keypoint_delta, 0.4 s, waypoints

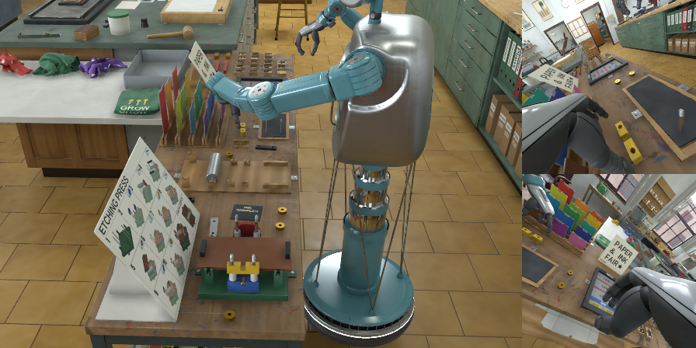R 192 739 2122, 0 100 0, -96 0 29, 27, tips 14 26 124, 21 68 125, 4 68 125. L -86 897 1824, 26 97 1, 4 0 -100, 62, tips 15 5 124, 16 -99 125, 6 -43 74. Base. Camera 949, 0 53 85, 100 0 0

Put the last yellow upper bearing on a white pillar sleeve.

R500500500504500499496500501t500500500i500500500m500500500 L512521501499501503501501494t500499500i500503500m500500500 B500500500
